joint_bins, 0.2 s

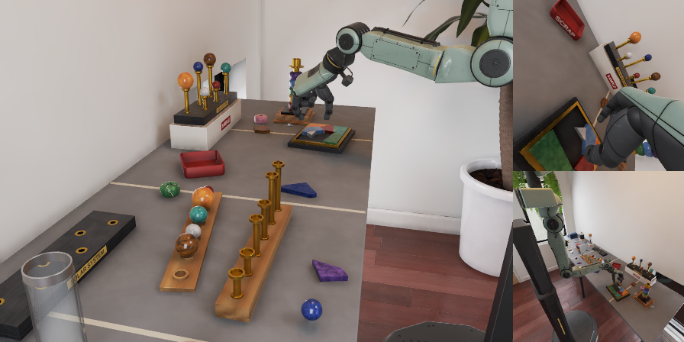R joints 29 -5 105 -7 -61 -32, 474 -257 85, -13 -42 -90, 99 -10 -9, 33, tips 20 20 148, 19 92 150, 8 52 90, -13 48 79. Torso joints 835. Base. Camera 431 1057 452, 14 -91 -38, -99 -16 0

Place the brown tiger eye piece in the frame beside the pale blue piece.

137 149 104 157 135 91 74 128 128 128 128 128 128 128 128 128 128 128 128 128 128 128 128
